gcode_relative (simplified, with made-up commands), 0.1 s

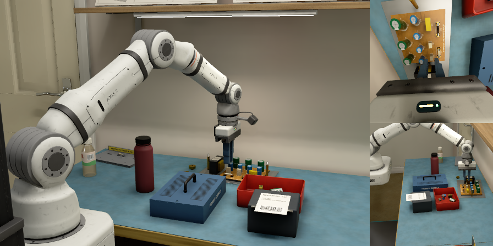R 705 -228 63, 1 -1 -100, -100 10 -1, 16. Base. Camera -681 -627 546, 90 36 -24, 37 -93 -2

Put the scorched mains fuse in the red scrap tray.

G91 G1 X-1.2 Y-1.3 Z3.5 A-1.4 B0.1 C0.0 S11.7
